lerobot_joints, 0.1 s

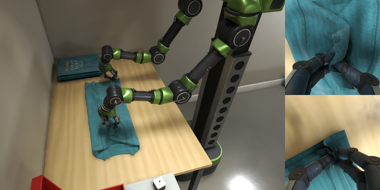R joints 2 26 81 -15 -89 -166, 599 -272 859, -37 -4 -93, -87 37 33, 0, tips 0 -4 143, 12 15 143, -12 9 148. L joints -1 32 73 10 -78 168, 673 189 868, -21 -2 -98, 95 -25 -20, 0, tips 0 9 144, 12 -4 146, -12 -3 146. Torso joints 609. Base. Camera 738 953 1716, -22 -74 -64, -96 28 1
{"right_j1.pos": 1.8, "right_j2.pos": 25.8, "right_j3.pos": 80.8, "right_j4.pos": -15.0, "right_j5.pos": -89.3, "right_j6.pos": -166.1, "right_grip.pos": 0, "right_thumb_x.pos": 0.0, "right_thumb_y.pos": -4.1, "right_thumb_z.pos": 142.9, "right_index_x.pos": 11.5, "right_index_y.pos": 14.6, "right_index_z.pos": 143.3, "right_middle_x.pos": -11.5, "right_middle_y.pos": 8.9, "right_middle_z.pos": 147.6, "left_j1.pos": -0.9, "left_j2.pos": 31.6, "left_j3.pos": 73.2, "left_j4.pos": 10.0, "left_j5.pos": -77.6, "left_j6.pos": 168.4, "left_grip.pos": 0, "left_thumb_x.pos": 0.0, "left_thumb_y.pos": 9.3, "left_thumb_z.pos": 144.5, "left_index_x.pos": 11.5, "left_index_y.pos": -3.7, "left_index_z.pos": 145.9, "left_middle_x.pos": -11.5, "left_middle_y.pos": -2.9, "left_middle_z.pos": 146.4, "t1.pos": 609.0, "forward.pos": 0.0, "left.pos": 0.0, "turn_left.pos": 0.0}

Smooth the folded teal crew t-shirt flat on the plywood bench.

{"right_j1.pos": 1.8, "right_j2.pos": 25.8, "right_j3.pos": 80.9, "right_j4.pos": -15.0, "right_j5.pos": -89.5, "right_j6.pos": -166.2, "right_grip.pos": 0, "right_thumb_x.pos": 0.0, "right_thumb_y.pos": 22.7, "right_thumb_z.pos": 124.5, "right_index_x.pos": 11.5, "right_index_y.pos": 0.7, "right_index_z.pos": 137.5, "right_middle_x.pos": -11.5, "right_middle_y.pos": -20.2, "right_middle_z.pos": 131.4, "left_j1.pos": -1.0, "left_j2.pos": 31.5, "left_j3.pos": 73.9, "left_j4.pos": 10.0, "left_j5.pos": -77.8, "left_j6.pos": 168.5, "left_grip.pos": 0, "left_thumb_x.pos": 0.0, "left_thumb_y.pos": -22.7, "left_thumb_z.pos": 123.9, "left_index_x.pos": 11.5, "left_index_y.pos": 21.2, "left_index_z.pos": 131.4, "left_middle_x.pos": -11.5, "left_middle_y.pos": 23.1, "left_middle_z.pos": 130.3, "t1.pos": 609.0, "forward.pos": 0.0, "left.pos": 0.0, "turn_left.pos": 0.0}
